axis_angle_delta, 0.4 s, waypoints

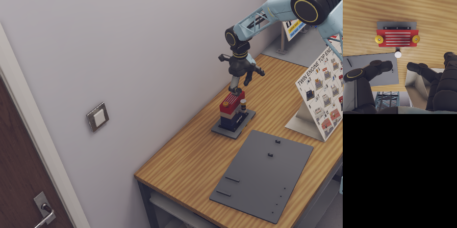R 748 -47 219, 2 -5 -100, 8 -100 5, 34, tips 0 -30 158, 30 114 165, 0 27 160, -30 117 163. Camera -174 1180 1424, 58 -50 -65, -73 -66 -14

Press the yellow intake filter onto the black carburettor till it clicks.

position: 0.0 0.0 2.0; rotation: 0.05 0.99 0.16 0.4; gripper: 3.4; thumb: 0.0 0.0 0.0; index: 0.0 1.0 -0.7; middle: 0.0 0.0 0.0; ring: 0.0 0.7 -0.6
